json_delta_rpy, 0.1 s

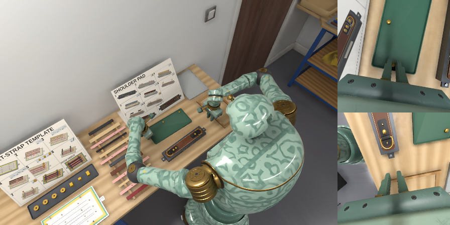R 363 -151 100, 0 0 -100, 100 -1 0, 18. L 535 162 21, -3 -38 -93, -100 6 0, 11. Base. Camera -77 474 1277, 44 -32 -84, -62 -78 -3

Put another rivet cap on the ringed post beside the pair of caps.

{"left": {"position": {"x": -0.3, "y": -0.5, "z": 4.5}, "grip": 0.05}}
